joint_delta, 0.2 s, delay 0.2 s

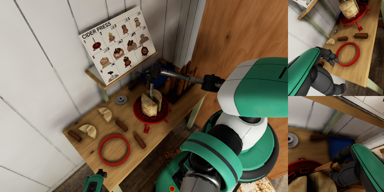R joints 50 13 -45 81 11 -98 70, 576 -100 262, -7 7 -100, 82 -57 -10, 13, tips 16 33 124, 24 61 125, 6 61 125, -10 43 56, -22 42 51. L joints 72 111 -97 99 144 -50 -89, 302 500 261, 9 -8 -99, -68 72 -12, 58, tips 15 -10 124, 24 -83 125, 6 -83 125, -10 -40 66, -21 -39 60. Torso joints 342. Base. Camera 38 474 1168, 43 -42 -80, -71 -71 -1

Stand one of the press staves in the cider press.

R493499497491495514503487t502517494i499492497m499492496r500500500l501500501 L500500500500500500500501t500500500i500500500m500500500r500500500l500500500 B500500500
